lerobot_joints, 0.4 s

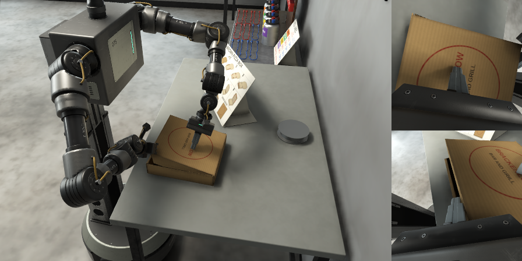R joints 39 51 -102 132 -8 -28 -149, 248 -81 94, 10 76 -64, 99 -8 7, 0. L joints 83 7 -117 93 -39 7 -92, 421 -43 103, -22 -42 -88, -97 0 24, 0. Torso joints 845. Base. Camera 698 -1052 1022, -20 76 -62, 97 25 0
{"right_j1.pos": 39.2, "right_j2.pos": 51.0, "right_j3.pos": -102.2, "right_j4.pos": 132.2, "right_j5.pos": -8.0, "right_j6.pos": -28.1, "right_j7.pos": -148.7, "right_grip.pos": 0, "left_j1.pos": 82.5, "left_j2.pos": 7.3, "left_j3.pos": -116.7, "left_j4.pos": 93.0, "left_j5.pos": -38.9, "left_j6.pos": 6.6, "left_j7.pos": -92.3, "left_grip.pos": 0, "t1.pos": 844.8, "forward.pos": 0.0, "left.pos": 0.0, "turn_left.pos": 0.0}

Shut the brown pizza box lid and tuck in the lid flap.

{"right_j1.pos": 36.4, "right_j2.pos": 54.1, "right_j3.pos": -102.2, "right_j4.pos": 131.4, "right_j5.pos": -5.8, "right_j6.pos": -25.0, "right_j7.pos": -153.0, "right_grip.pos": 0, "left_j1.pos": 81.0, "left_j2.pos": 6.9, "left_j3.pos": -117.4, "left_j4.pos": 92.1, "left_j5.pos": -38.2, "left_j6.pos": 5.9, "left_j7.pos": -93.1, "left_grip.pos": 0, "t1.pos": 844.8, "forward.pos": 0.0, "left.pos": 0.0, "turn_left.pos": 0.0}
